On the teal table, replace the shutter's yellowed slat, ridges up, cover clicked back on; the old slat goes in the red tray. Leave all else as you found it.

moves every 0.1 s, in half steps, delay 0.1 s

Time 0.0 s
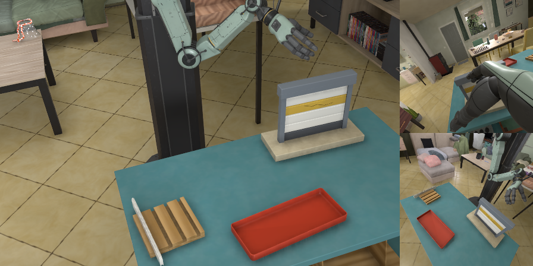C537 R590695636584552487488495401115t519487648i527625649m505626650r484626645e474722677

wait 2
Ri501500500m501500500r500488501
Ri502500500m502500500r500451492
Ri503500500m502500500r502430465
Rm502500500r503440438
Rr504472445
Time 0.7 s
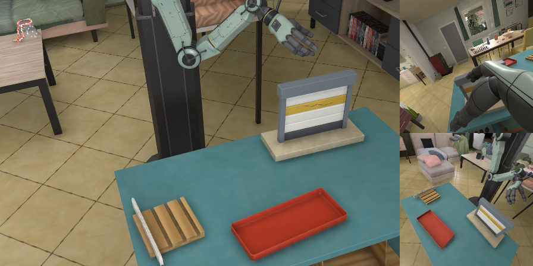C537 R590695636584552487488495401115t519487648i529625649m507626650r483576636e474722677

hold
Rr500500491
Ri500499500
R500498496t500504501i500494501m500496500
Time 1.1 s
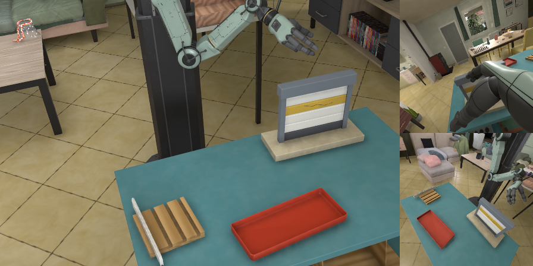C537 R590695636584552487488495401115t519487647i530625649m508626650r487548581e474722677

R499496488499500502500t500507501i500491501m500493500
R499492475500496509500t500510501i500489500m500490500
R500488460500494518500t500510500i500489500m500489500
R501486449500492527500t500510500i500490500m500489500
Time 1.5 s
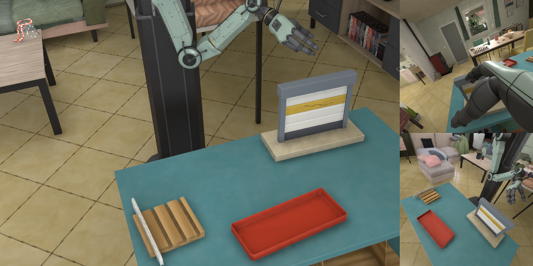C537 R590695633583555488489494401104t520494649i530615650m508619650r487548580e475721676

R502486447500490531500t500510500i500490500m500489500
R503486450499490533500t500511500i500489500m500489500
R503488454498490535500t500511500i501489500m500489500
R501490458499490533500t500511500i501495500m500489500
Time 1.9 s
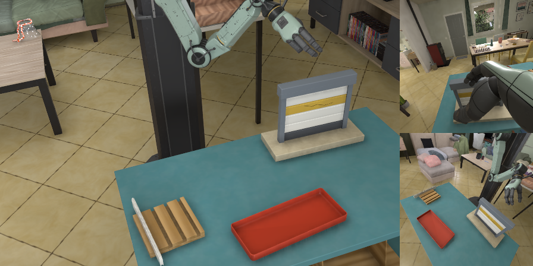C537 R589692622570572493498493400077t520507649i530601650m508605650r487548580e487717670

R501494458499490533500t500509500i500496500m500495500
R503494459499490533500t500503500i500497500m500495500
R503496459499490533500t500502500
R503498459499490533500t500502500i500498500r500500499
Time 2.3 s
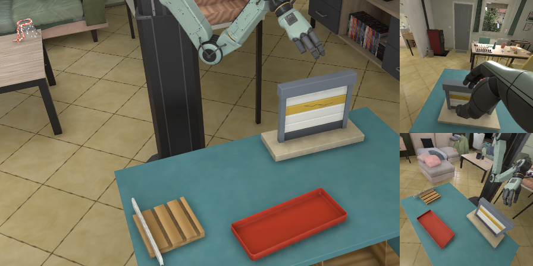C537 R589692613550587497508492401058t520518649i531594650m508595650r487548580e500710662

R501500458499490533500t500510499i499494499m500495499r500500497
R501502458498490535500t499500500i500499500m500499500r500500499
R502506456498490535500t500499500i500501500m500501500r500500501
R500508453500490531500
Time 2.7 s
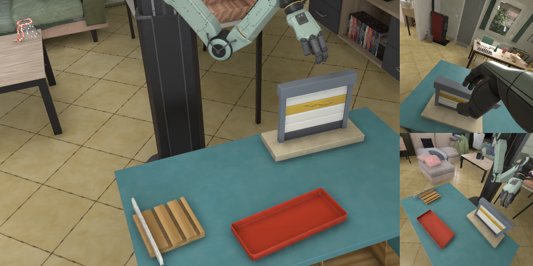C537 R589692604526597500517495402047t520523648i530590650m508590649r487548578e509702655

R499512450501490530500
R498514456499492524500
R499514468497496514500
R499512479499498506500
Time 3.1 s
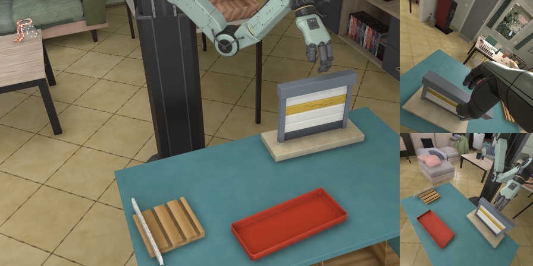C537 R588695594503600501525500403053t520520649i531592650m508593650r487548580e515695648

R498514486
R498510490
R498506495
hold
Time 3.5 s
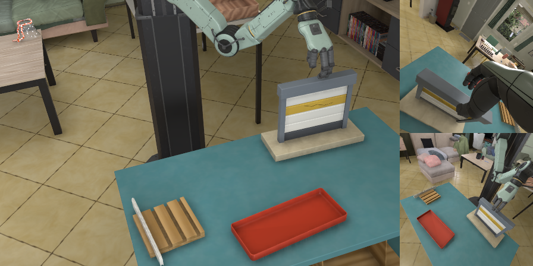C537 R587698590500600501526501403053t520520649i531592650m508593650r487548580e515694647

hold
hold
R500506500
R501514498
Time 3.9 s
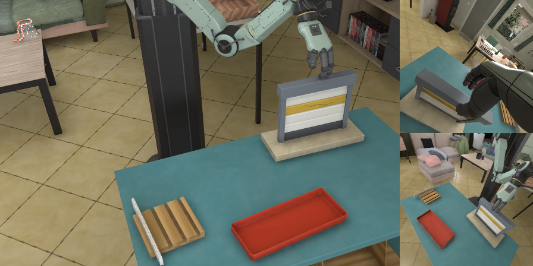C537 R587698590500600500526500403053t520520649i531592650m508593650r487548580e515695647

R502526496
R502534496
R499538497
R498536499
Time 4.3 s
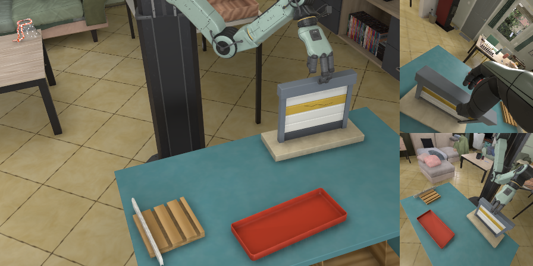C537 R588703589500600501526500403053t520520649i531592650m508593650r487548580e513696647

R500528500
R500518500498500499500
hold
R499502502
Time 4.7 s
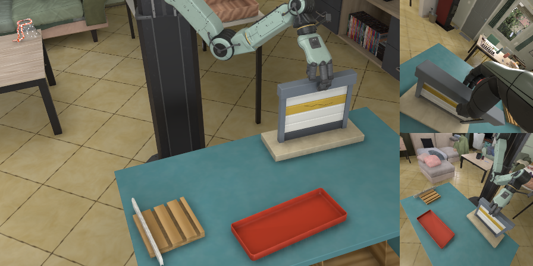C537 R588710589500600500526500403053t520520649i531592650m508593650r487548580e510699648

R500500500
hold
Rt500502500i500498500m500498500
Rt500505500i500495500m500495500
hold
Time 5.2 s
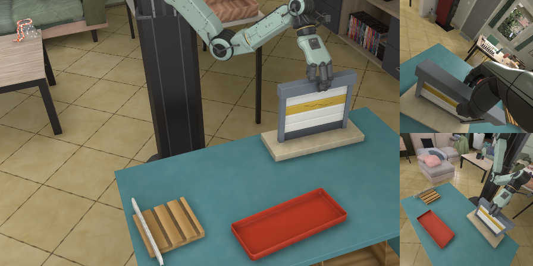C537 R587710589500600500526500403053t520520649i531592650m508592650r487548580e510699649

Rt500504500i500495500m500495500
Rt500504500i500495500m500495500
Ri500495500m500495500
Rt500504500i500495500m500495500
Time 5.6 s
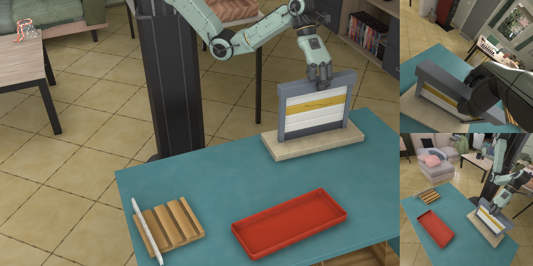C537 R587710589500600500526500403041t520525649i531586650m508586650r487548580e510699649

Rt500504500i500495500m500495500
Rt500504500i500500499m501500500
Rt500504499i500497499m500498499
Rt501515496i499492498m500493497r500500497
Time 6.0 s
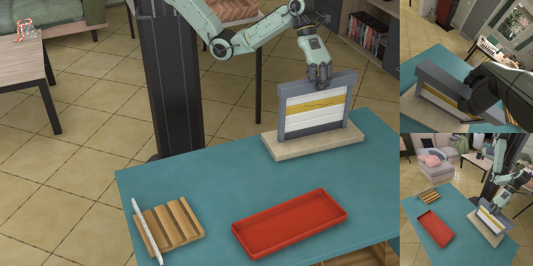C537 R587710589500600500526500403035t520529649i531583650m508583650r487548580e510699649

Rt502525493i498486497m499487495r500500496
R500498500t502527492i498485496m499485495
R500494500t502527492i498485496r500500496
R499488502
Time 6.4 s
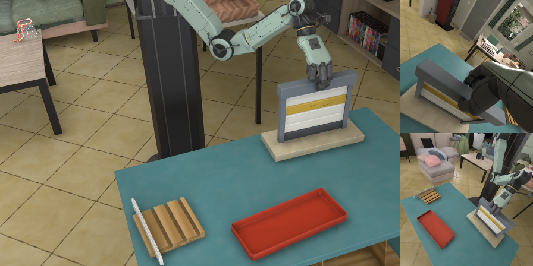C537 R588710589500600500526500403032t520530648i531581650m508581649r487548576e510699649

R499482502r500500497
R499476502r500501497
R497480501
R498480499t503528491r500501497
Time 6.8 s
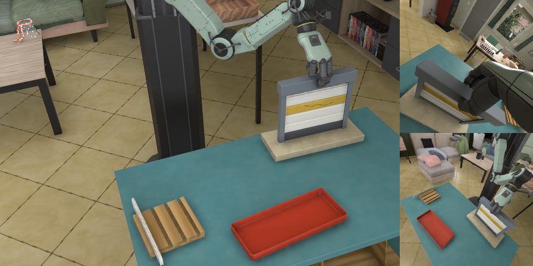C537 R587707589501600500526500403032t520530648i530581650m508581650r487549572e511698648

R500478500
R500480500r500501497
R500488500
hold
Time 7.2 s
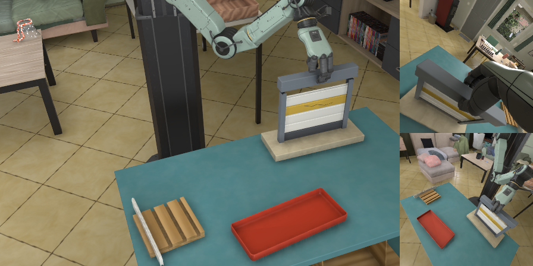C537 R588703589500600500526500403031t520531648i530581650m508581650r487550569e513697647

R500498500r499502499
hold
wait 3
R493498492
R486498479
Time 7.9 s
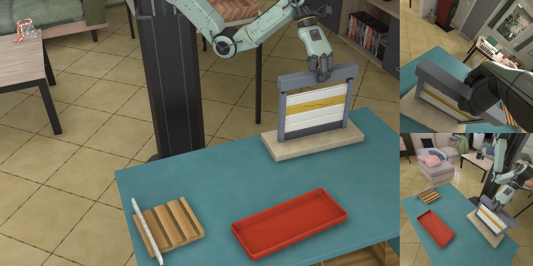C537 R587702589500600500526500403031t520531648i530581650m508581650r486552567e513696647

R476498463
R465502446
R453516433
R446532425500498500500
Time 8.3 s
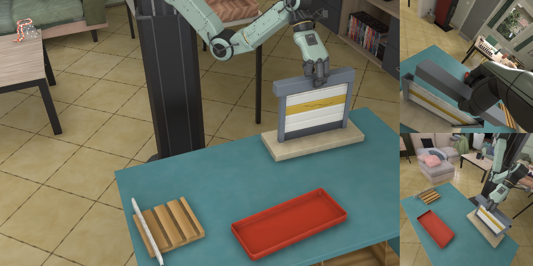C537 R581703579500600500526500403031t520531648i530581650m508581650r486552567e510697643

R447546428
R447554432
R448560435
R451564439498498499500
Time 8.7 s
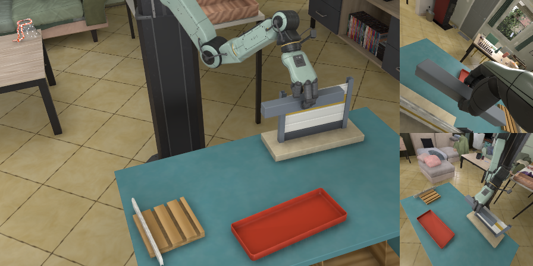C537 R570714564500600500527500404031t520531648i530581650m508581650r486552567e501701638

R451570441
R452572444500498500500
R457574449
R458578451498498499500
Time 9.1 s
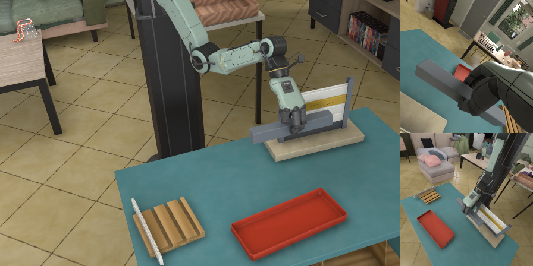C537 R559729551500600501529501404031t520531648i530581650m508581650r486552567e492705635

R459580452
R462582456
R466586460
R472586468
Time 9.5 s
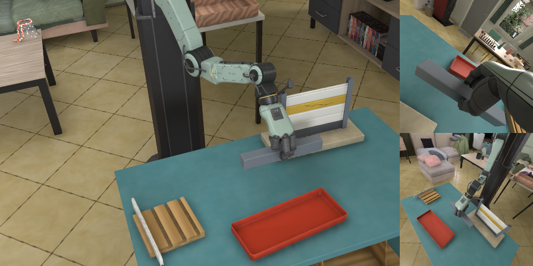C537 R550748541500600501530500404031t520531648i530581650m508581650r486552567e485707634

R480576478
R490562488497498501500
R496542495
R498528499498500499500
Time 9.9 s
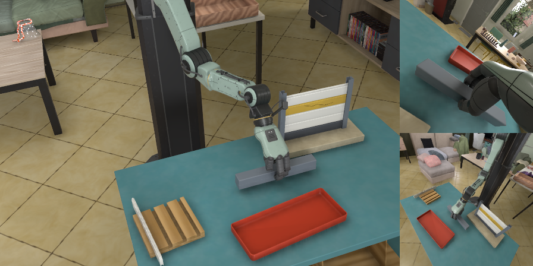C537 R547763536500600500530500405031t520531648i530581650m508581650r486552567e482708633

R500520500
R502516501
hold
hold
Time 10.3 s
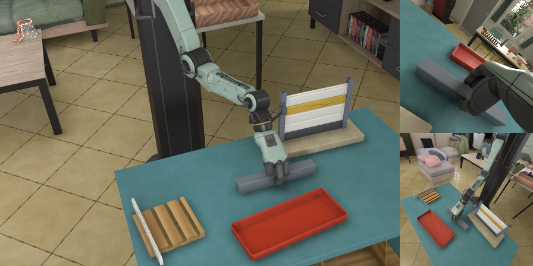C537 R547768536500600500530500405031t520531648i530581650m508581650r486552567e482708633

hold
hold
R498500499t501514497i499493499m500493498
Rt500501500i500499500m500499500
Rt500499500i500501500m500501500
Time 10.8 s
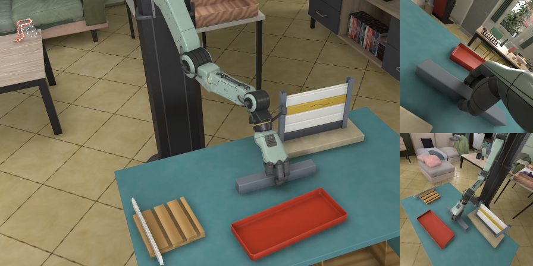C537 R547768536500600499530499405032t520530648i530582650m508582650r486552567e482708633

hold
Rt500500499i500501500m500501500
Ri500501500m500501500
Rt500496500i500505500m500505500r500500501
Rt500491500i500508499m500508499r500498505
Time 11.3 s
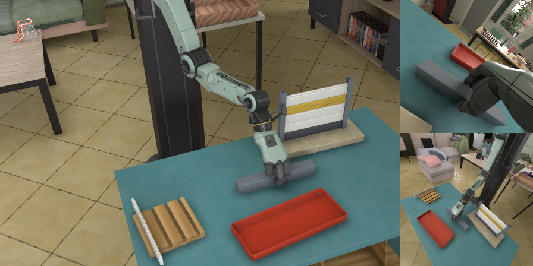C537 R547768536500600499530499405036t520528648i530583650m508584650r486552567e482708633

Rt500490501i500509500m500509500r500499506
Rt500494500r500499506
Rr501499506
Rr501498505
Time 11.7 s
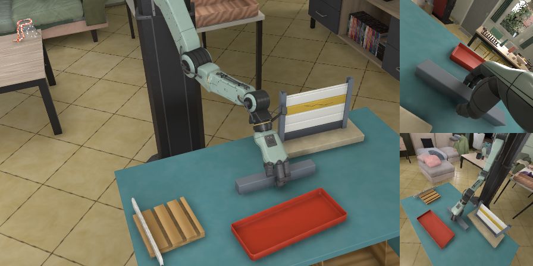C537 R547768536500600499530499405055t519519649i530593650m508593650r486551573e482708633

Rr501498504
hold
Rr500500502
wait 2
R500488500t500503501i500496500m500496500
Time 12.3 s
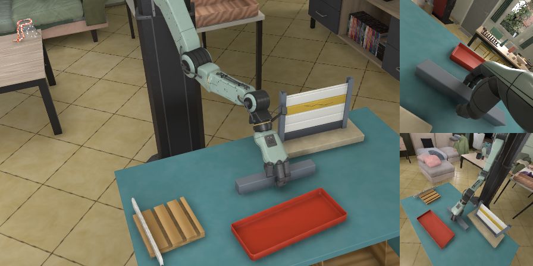C537 R547768536500600499530499405056t520519648i530593650m508593650r487549580e482708633

R500476500t500507501i500493500m500493500
R499462502t500510500i500490500m500490500
R501454503t500511500i500489500m500489500
R506452505t500511500i500489500m500489500
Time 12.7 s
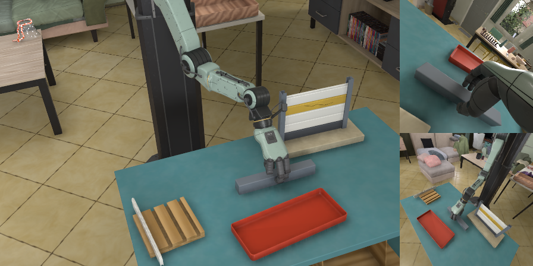C537 R547763536500600499530499405043t520525649i530587650m508587650r487549580e482708633

R512452511t500510500i500494500m500494500
R521440520501500498500t500504500i500495500m500495500
R530424529503502495500i500499500m500499500
R539414538504502493500t500505499i500495499m500496499r500500499
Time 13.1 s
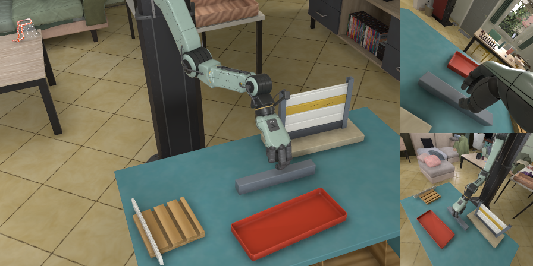C537 R549751539501600499530499405021t520536649i531577650m508577650r487549580e483708634

R543414544504502493500t500502500i500499500m500499500
R546416551504500493500t500504499i500498499m500498499
R546420555504502493500t500499500i500501500m501500500
R549424561504502493500r500500501
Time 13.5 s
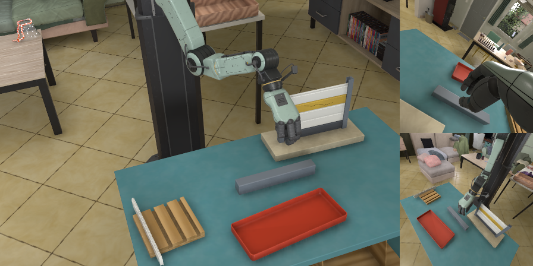C537 R558733548507600501529499404016t520539649i531574650m508574650r487549579e488707635

R552430565505502491500
R554438570505502491500
R556448576504502493500
R557460581504500493500
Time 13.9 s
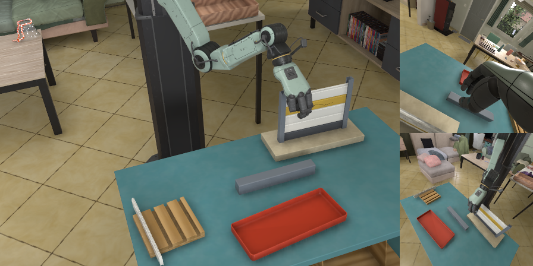C537 R570717563514599503527499404017t520538649i531574650m509574650r487549580e494705638

R558470584504500493500
R551484576
R541498566502500496500
R530510551
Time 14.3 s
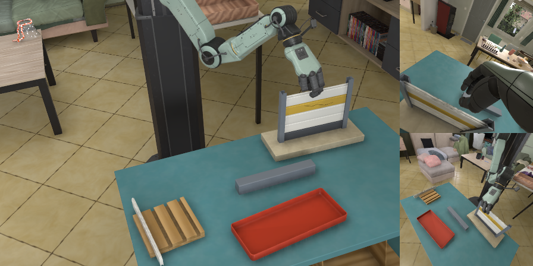C537 R582710580518598504526499403017t520538649i531574650m509574650r487549580e501704644

R522518536
R511526519
R504534506
R500532500
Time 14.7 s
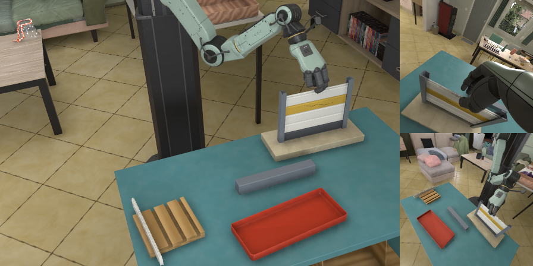C537 R587714589519598505526499403017t520538649i531574650m509574650r487549580e501706649

R498526499
R498514499
hold
hold
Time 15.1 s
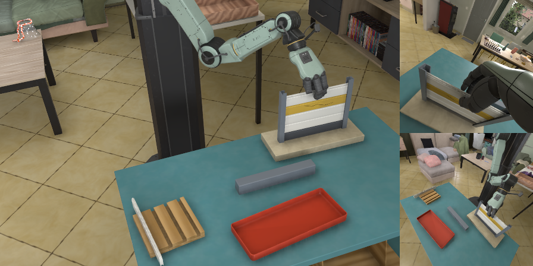C537 R587720589519598505526500404017t520538649i531574650m509574650r487549580e499707650

R500500500
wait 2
Rt500503500i500498500m499497500
Rt500505500i500496500m499495500
hold
Rt500504500i500496500m500495500
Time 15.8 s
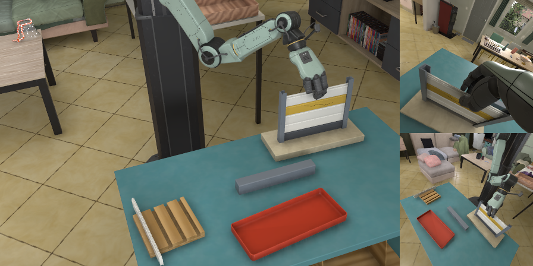C537 R587720589519598505526500404011t520541649i531572650m508570650r487549580e499707650

Rt500504500i500496500m500495500
Rt500499500i500496500m501500500
Ri500495500
Rt500506498i500499499m500497498r500500499
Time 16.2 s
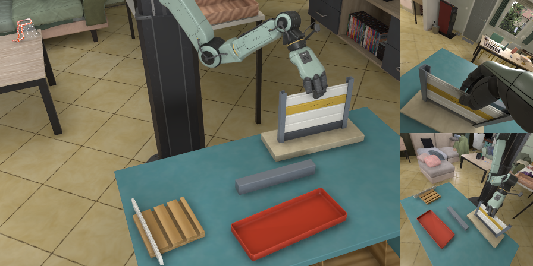C537 R587720589519598505526500404007t520541649i531568650m508568650r487549580e499707650

Rt501516495i499496498m499492497r500500497
Rt502523493i498493497m499489496r500500496
R500494500t502523492i498491496
R500482500m499489495r500500497
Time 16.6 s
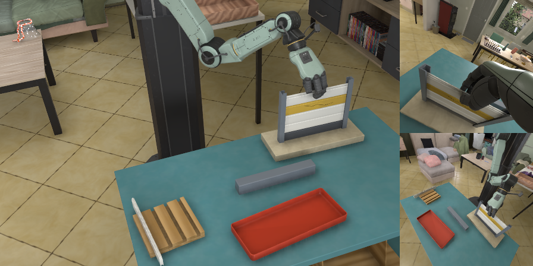C537 R587720589519598505526500404004t520544648i531568650m508567650r487549577e499707650

R500466500t502521492i498490496r500500497
R500448500i498491497r500500497
R500436500r500500497
R500434500r500501497
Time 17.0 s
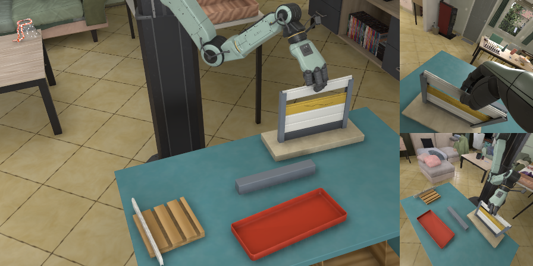C537 R587711589519598505526499404004t520545648i530568650m508567650r487549573e502705649

R498448499
R496466495r500501497
R489482490
R482492482502502501500r499501497
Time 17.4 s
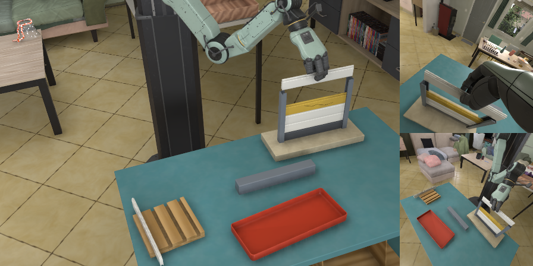C537 R587701588519598505526499404004t520545648i530568650m508567650r487550570e506701646

R471500469502506501500
R457506458500510500500
R444514447500514500500
R432518436500518500500
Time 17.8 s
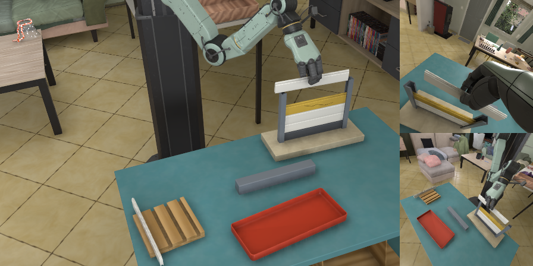C537 R579702580519598504521500402004t520545648i530568650m508567650r486551567e504702643

R423522431497522501500
R420528432497526501500
R422530433499530502500
R422530433499532502500
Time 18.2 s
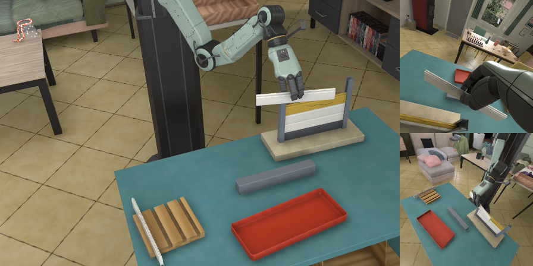C537 R562707565520598500503500400004t520545648i530568650m508567650r486551567e496705640

R422532433497534501500
R421534435498534499500
R422534438499534502500
R422536438499536502500
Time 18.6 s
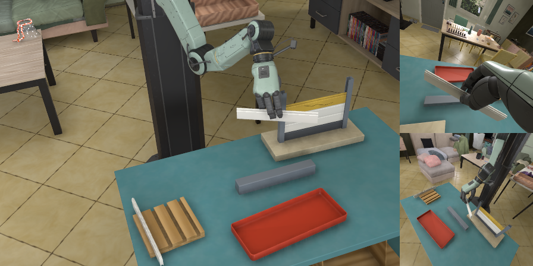C537 R545714551519598495478499402004t520545648i530568650m508567650r486551567e489707637

R424536438497538501500t501520493m499488494r500501500
R425536441497536501500
R425536441499536502500
R425538441499536502500
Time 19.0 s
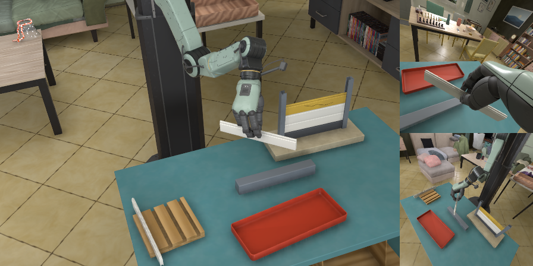C537 R528723537516598490452499412004t520544648i530568650m508567650r486552567e484707633

R423540440497536501500
R422542442497536501500
R422542442499534502500
R422542442499532502500
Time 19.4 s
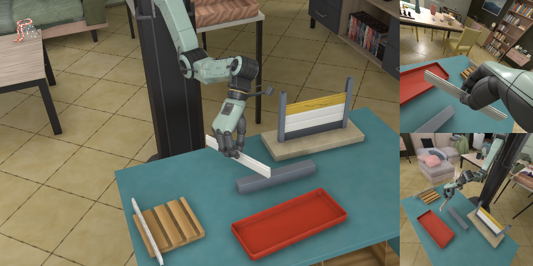C537 R511732524513598485430498429004t520544648i530568650m508567650r486552567e481706628

R422544442497532501500
R422546442497530501500
R423546445499526502500
R425546446497524501500
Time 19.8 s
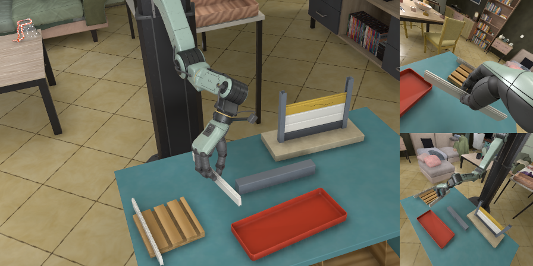C537 R493742511508598483415498447004t520544648i530568650m508567650r486552567e477701619

R431542451497520501500
R442536459499514502500
R454530467500508500500
R458530472
